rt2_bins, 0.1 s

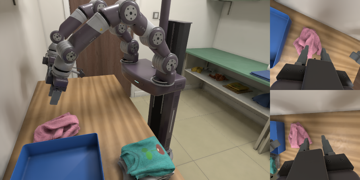R 595 -85 962, 33 22 -92, 4 -98 -22, 44. L 600 113 962, 34 -22 -92, -4 -98 22, 44. Base. Camera 620 802 1326, -47 -76 -45, -86 51 5

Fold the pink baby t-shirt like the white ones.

0 128 128 128 128 128 128 135 128 128 128 128 128 128 135 134 127 129
